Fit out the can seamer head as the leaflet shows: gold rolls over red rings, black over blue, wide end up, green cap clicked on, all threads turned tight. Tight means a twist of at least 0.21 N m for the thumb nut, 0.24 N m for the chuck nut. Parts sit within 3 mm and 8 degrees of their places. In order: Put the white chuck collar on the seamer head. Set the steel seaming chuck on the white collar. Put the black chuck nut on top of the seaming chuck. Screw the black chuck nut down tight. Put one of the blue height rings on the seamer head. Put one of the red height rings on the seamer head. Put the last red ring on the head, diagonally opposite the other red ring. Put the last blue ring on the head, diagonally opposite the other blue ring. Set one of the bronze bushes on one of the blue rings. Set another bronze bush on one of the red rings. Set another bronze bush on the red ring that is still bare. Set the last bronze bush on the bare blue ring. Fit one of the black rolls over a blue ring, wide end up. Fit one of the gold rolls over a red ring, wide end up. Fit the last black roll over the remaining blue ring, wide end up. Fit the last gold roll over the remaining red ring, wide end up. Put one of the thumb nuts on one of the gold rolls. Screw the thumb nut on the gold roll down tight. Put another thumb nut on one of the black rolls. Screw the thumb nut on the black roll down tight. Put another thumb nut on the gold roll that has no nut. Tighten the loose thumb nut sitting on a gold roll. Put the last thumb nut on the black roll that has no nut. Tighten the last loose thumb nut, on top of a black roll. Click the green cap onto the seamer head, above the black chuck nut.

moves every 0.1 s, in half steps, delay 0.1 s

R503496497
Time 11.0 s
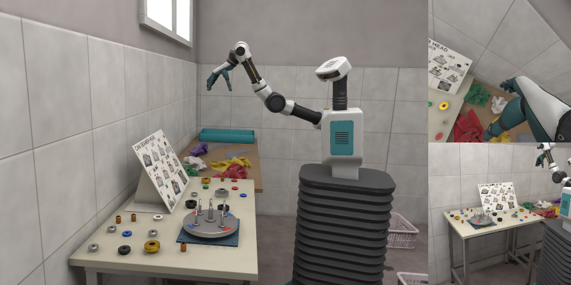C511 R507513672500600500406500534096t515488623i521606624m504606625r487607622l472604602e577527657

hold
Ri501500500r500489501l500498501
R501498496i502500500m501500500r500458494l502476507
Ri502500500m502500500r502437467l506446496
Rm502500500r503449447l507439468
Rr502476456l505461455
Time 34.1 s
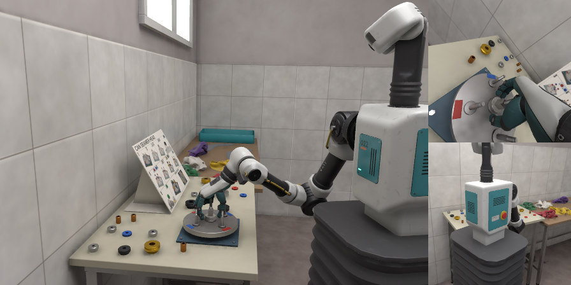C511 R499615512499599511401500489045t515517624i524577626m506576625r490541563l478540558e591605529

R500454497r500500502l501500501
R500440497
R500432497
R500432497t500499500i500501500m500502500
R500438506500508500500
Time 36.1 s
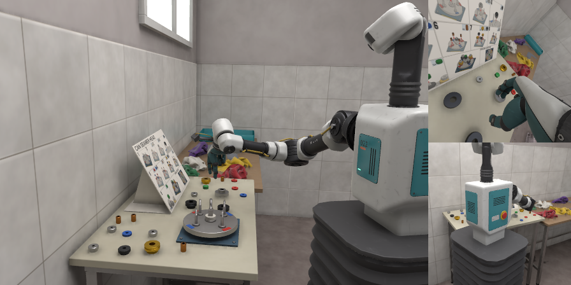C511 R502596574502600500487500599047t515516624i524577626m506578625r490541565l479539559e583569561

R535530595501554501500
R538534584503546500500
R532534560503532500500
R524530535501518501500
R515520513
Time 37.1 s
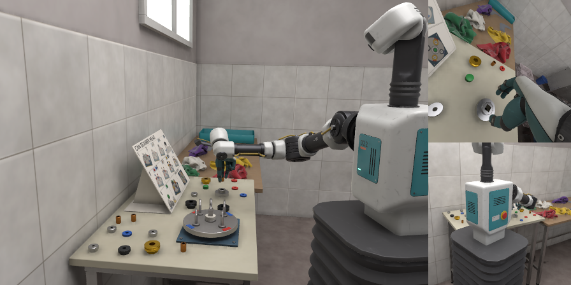C511 R511608599500600500533500594047t515516624i524578626m506578625r490541565l479539559e584566563

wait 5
R504496499
hold
hold
hold
R501504499
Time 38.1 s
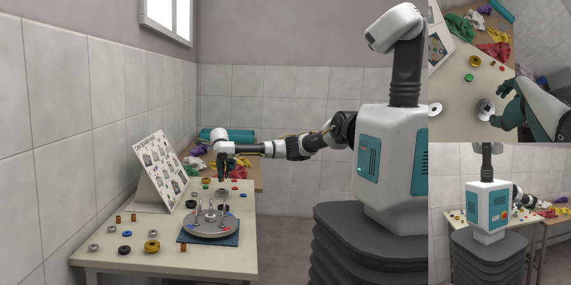C511 R512608599500600500533500594047t515516624i524578626m506578625r490541565l479539559e585565563

R503516497500502497500
R503530497
R503538497
R503538497
R503536497
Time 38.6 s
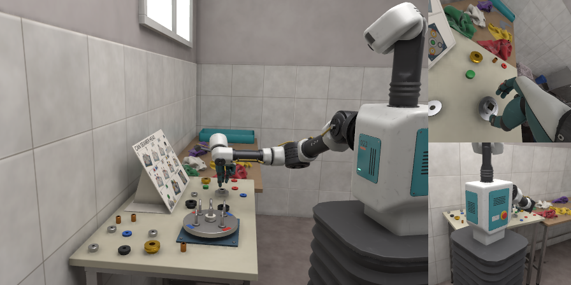C511 R512616599501600500534500594047t515516624i524578626m506578625r490541565l479539559e583573559

R501530499
R501522499t500506500i500494500m500494500
R500512497t500512500i500488500m500488500
R500504497t500512500i500487500m500488500
R501500499t500502500i500498500m500499500
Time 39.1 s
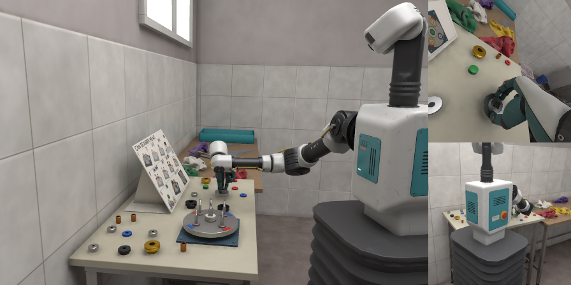C511 R512622599501600500534500594032t515523625i524570626m506570626r490541565l479539559e583577556

Rt501507498i499497498m500499498r500500499l500500499
R503500497t502516496i498494498m500495497r500500497l500500497
Rt502521494i498491497m500491497
Rr500500497
Rt502521494i499488497m500490497r500500497l501501498
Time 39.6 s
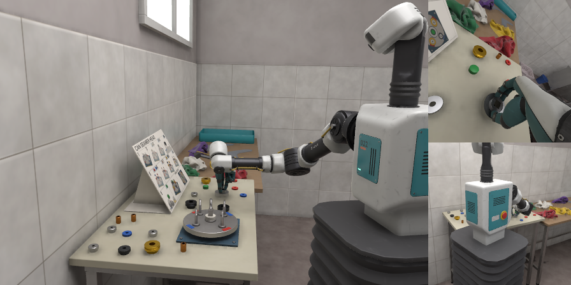C511 R512622599501600500534500594029t515525624i524569625m506568625r490541562l479539557e583577556

Rl501501498
Rr500500497l501501498
Rl500500498
R501492499r500501497l500500498
R501482499
R499456496501498501500m499491497r500501498l500501498
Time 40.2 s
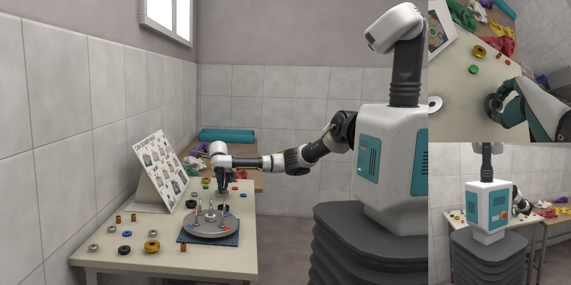C511 R512622599501600500534500594028t515525624i525568625m507568625r490541558l479540553e583577556

R491424490501494501500
R479406476500484500500
R462408458500470500500r500501499l500501499
R452422438500456500500
R450438421500446500500
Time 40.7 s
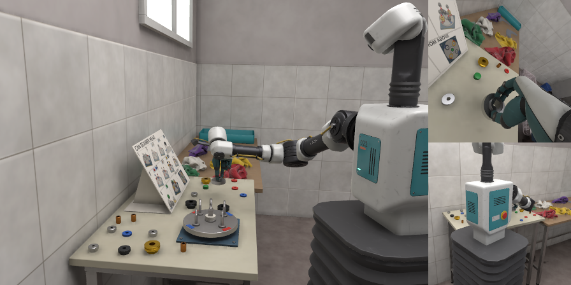C511 R506605593501600500519500598028t515525624i524568625m506568625r490542556l478542551e582570560

R454450410500440500500
R460458402500434500500
R467464395499432501500
R474470391499430501500
R483472389499430501500
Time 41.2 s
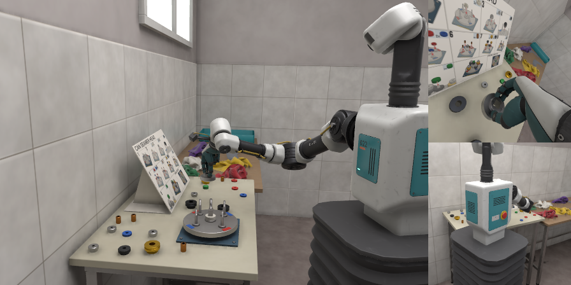C511 R495594567500600501459499591028t515525624i524568625m506568625r490542556l478542551e581572558

R490474388500432500500
R494476386500432500500
R499478385497430500500
R506478384497432500500
R511478384497432500500
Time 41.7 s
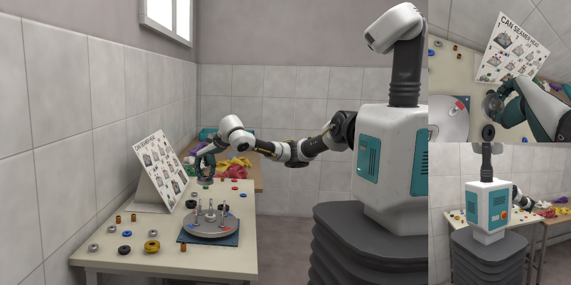C511 R494589542500600501417499556028t515525624i524568625m506568625r490542556l478542551e583571560

R516484386497436500500
R521486389499438499500
R519490405500448500500
R515494430499462501500
R511500458497478500500
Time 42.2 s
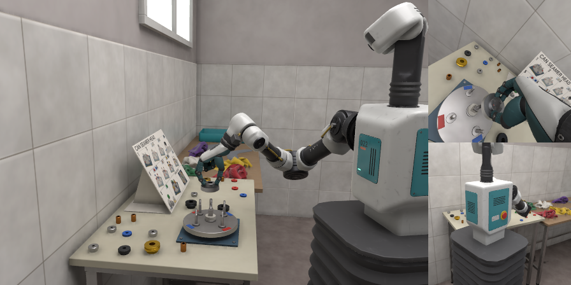C511 R499587517500600501400500508028t515525624i524568625m506568625r490542556l478542551e581580553

R507502478499490499500
R503502489
hold
R500496494500500500500
hold
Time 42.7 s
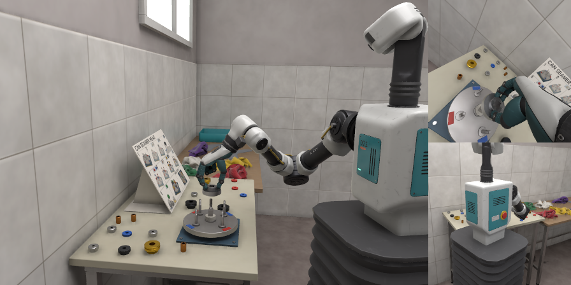C511 R500588513500600500400500501028t515525624i524568625m506568625r490542556l478542551e580584550

hold
hold
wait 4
R497494494
hold
hold
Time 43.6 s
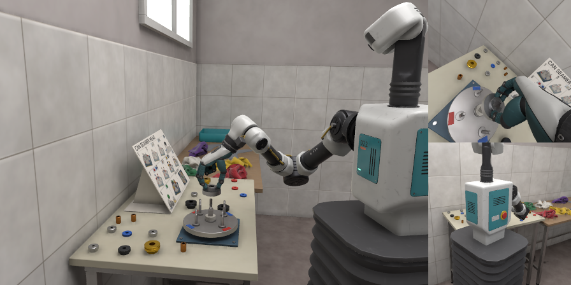C511 R500588513500600500400500501028t515525624i524568625m506568625r490542556l478542551e580586548

hold
R499500496501498501500
R496506496501496501500
R496510496
R497508497
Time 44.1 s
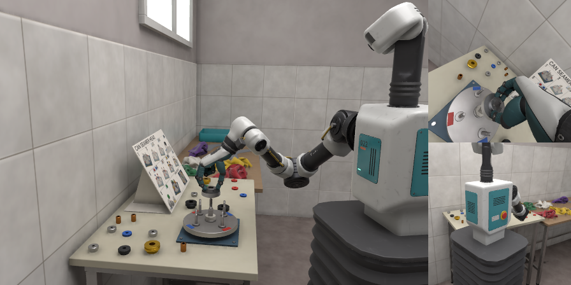C511 R499590513500600501400500499028t515525624i524568625m506568625r490542556l478542551e580586548

R499508496
R500508497500500500500
R502512496
R502514496
R500514494
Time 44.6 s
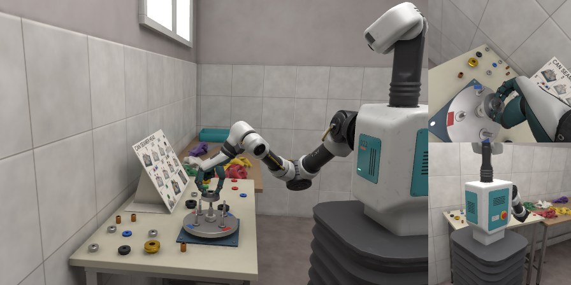C511 R499594513500600500400500499028t515525624i524568625m506568625r490542556l478542551e582588547

R500514494
R499512496
R500514497
R500514497
R502514496
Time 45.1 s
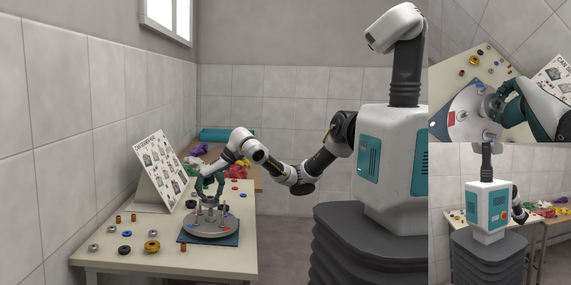C511 R499599513500600501400500499028t515525624i524568625m506568625r490542556l478542551e584592544

R500514494
R502514496
R502514496
R500516497
R497516497
